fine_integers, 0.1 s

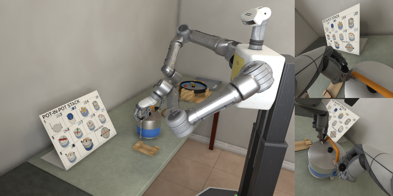R 541 -174 146, -2 14 -99, 99 14 0, 24, tips 15 29 134, 25 70 136, 6 70 136, -11 44 71. L 615 -12 146, 7 -12 -99, -86 -51 0, 28, tips 15 -28 135, 26 -72 136, 7 -71 136, -11 -43 71. Base. Camera 440 1290 822, 10 -92 -39, -99 -13 4
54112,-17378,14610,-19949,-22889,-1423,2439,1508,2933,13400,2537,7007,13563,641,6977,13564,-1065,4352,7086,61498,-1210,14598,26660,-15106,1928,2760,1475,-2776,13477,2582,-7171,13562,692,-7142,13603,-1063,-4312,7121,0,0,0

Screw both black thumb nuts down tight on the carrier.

54169,-17295,14611,-20209,-22638,-1454,522,1631,3667,13450,2534,7269,13560,641,6370,13565,-1063,4354,7081,61634,-1049,14592,26470,-15464,1875,2162,1527,-3112,13435,2584,-6619,13507,692,-7039,13453,-1062,-4317,7094,-9,-11,-6
